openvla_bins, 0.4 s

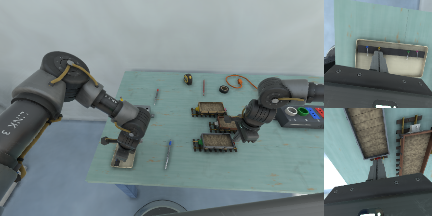R 349 145 653, 1 64 77, 1 -77 64, 1. L -190 214 661, -37 54 75, 19 -75 63, 1. Base. Head -6 50. Camera 1484, 0 -64 -76

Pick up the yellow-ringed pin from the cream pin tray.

128 136 137 128 128 128 10 128 117 116 128 128 128 0 128 128 128 128 128
